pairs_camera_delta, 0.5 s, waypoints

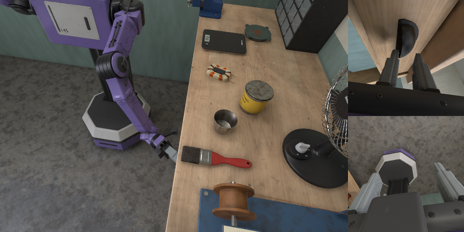R -680 -172 638, -5 59 81, -99 -15 5, 94. L 22 171 769, 64 43 -64, -32 -61 -73, 26. Camera 1476, 5 -59 -81

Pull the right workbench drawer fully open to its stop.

R: position x=+0 y=+0 z=+0 | L: position x=+10 y=+6 z=-8 rotation rx=+0.1 ry=-0.1 rz=+0.0
